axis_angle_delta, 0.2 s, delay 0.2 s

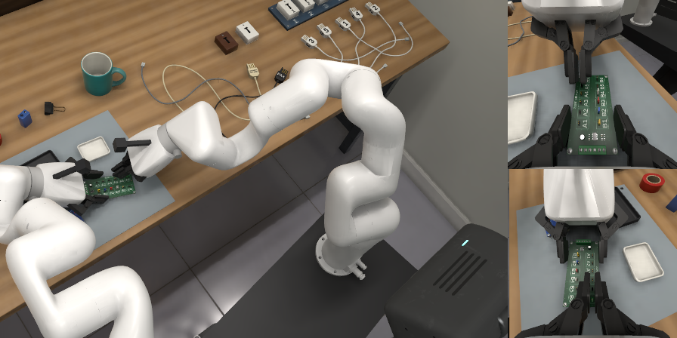R 580 -30 55, 35 63 -69, 87 -49 0, 6. L 598 40 24, -41 -75 -52, -87 49 -1, 59. Camera 86 373 1309, 19 -45 -87, -72 -67 19

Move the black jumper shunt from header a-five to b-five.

right position: 0.0 -0.1 -1.4; rotation: 0.47 0.34 0.81 0.1; gripper: 0.8
left position: -0.3 0.2 -1.2; rotation: 0.95 0.27 0.16 0.6; gripper: 4.8
